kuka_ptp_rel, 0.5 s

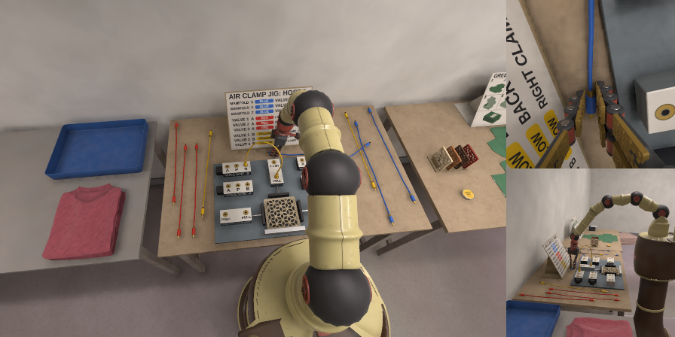R joints 16 64 25 56 14 35 -95, 722 -151 22, 5 13 -99, -93 38 0, 15. Torso joints 426. Base. Camera 47 170 1101, 49 -15 -86, -29 -96 0

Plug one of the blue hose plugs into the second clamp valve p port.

PTP_REL {A1 1.85, A2 -11.71, A3 0.89, A4 7.42, A5 -1.14, A6 3.85, A7 -4.65}
GRIP(0.0)
